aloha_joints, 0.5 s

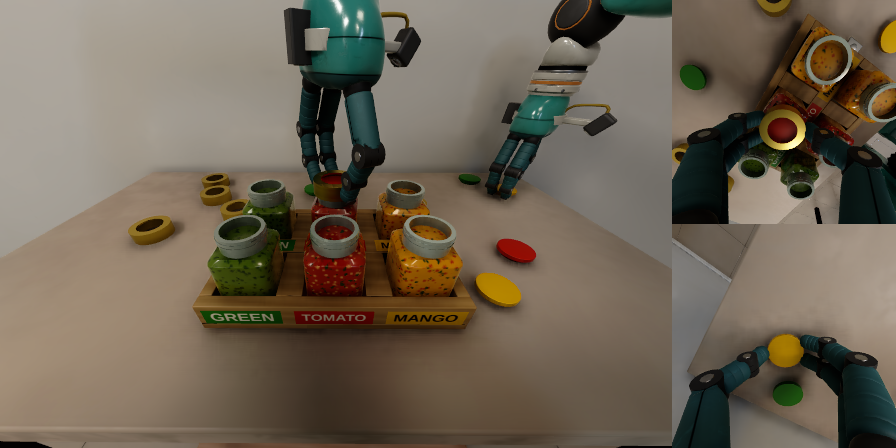R joints 87 55 -89 62 101 -73 -105, 578 -316 16, -1 1 -100, -62 79 1, 33, tips 0 -25 145, 12 25 146, -12 25 146. L joints 101 34 -83 95 -85 82 -70, 425 0 95, 2 2 -100, -88 -47 -3, 39, tips 0 28 145, 12 -28 146, -12 -28 146. Torso joints 482. Base. Head 0 35. Camera 195 0 194, 82 0 -57, 0 -100 0
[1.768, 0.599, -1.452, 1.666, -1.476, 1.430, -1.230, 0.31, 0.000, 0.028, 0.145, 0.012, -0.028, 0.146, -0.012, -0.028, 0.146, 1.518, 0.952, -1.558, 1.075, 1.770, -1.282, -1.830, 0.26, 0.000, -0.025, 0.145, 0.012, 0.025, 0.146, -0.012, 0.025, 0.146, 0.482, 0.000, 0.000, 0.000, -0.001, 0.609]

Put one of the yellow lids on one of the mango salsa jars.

[1.739, 0.617, -1.426, 1.691, -1.504, 1.420, -2.353, 0.19, 0.000, -0.004, 0.132, 0.012, -0.001, 0.137, -0.012, -0.001, 0.136, 1.518, 0.953, -1.558, 1.073, 1.770, -1.283, -1.832, 0.14, 0.000, -0.016, 0.143, 0.012, 0.018, 0.144, -0.012, 0.017, 0.144, 0.481, 0.000, 0.000, 0.000, -0.001, 0.608]
